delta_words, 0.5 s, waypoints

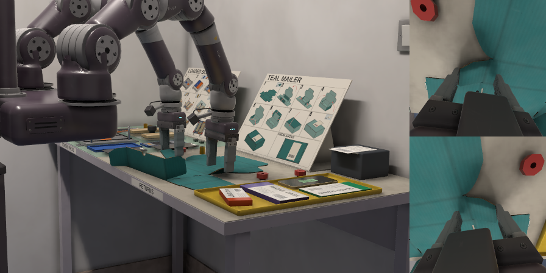R 47 320 1561, -3 100 4, 58 5 -82, 72. L -99 320 1765, 3 100 -4, 58 -5 -81, 72. Base. Camera 352, 0 15 99, 100 -1 0

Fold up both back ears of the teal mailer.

R left 15 up 30 away 22 tipaway 1 close 2 L right 14 up 29 near 21 tipnear 1 close 1 B500500500
